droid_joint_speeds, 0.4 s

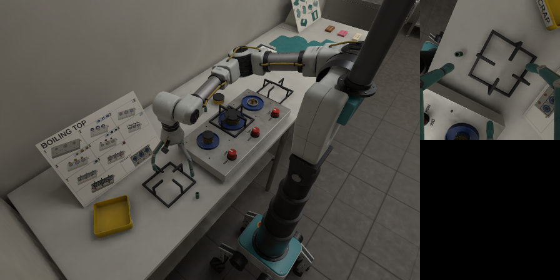R joints 74 -6 -92 95 75 -92 102, 411 235 127, -1 -1 -100, 100 -1 -1, 157, tips 0 -85 199, 74 43 200, -73 42 200. Torso joints 495. Base. Camera -93 636 946, 43 -52 -73, -76 -65 1

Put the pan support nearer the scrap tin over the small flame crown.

[-0.08, -0.12, -0.12, -0.22, -0.07, 0.13, -0.05, 0.10, 0.000, 0.000, 0.000, 0.000, 0.000, 0.000, 0.000, 0.000, 0.000, 0.002, 0.000, 0.000, 0.000]
